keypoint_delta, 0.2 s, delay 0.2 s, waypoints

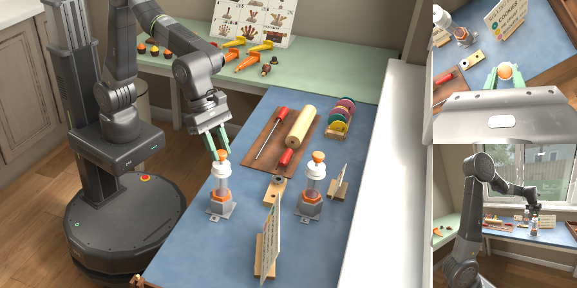R 11 656 871, 33 88 -36, -74 1 -67, 30. Camera 852, 0 58 81, 100 0 0

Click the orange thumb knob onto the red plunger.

R503500499506504512484503492
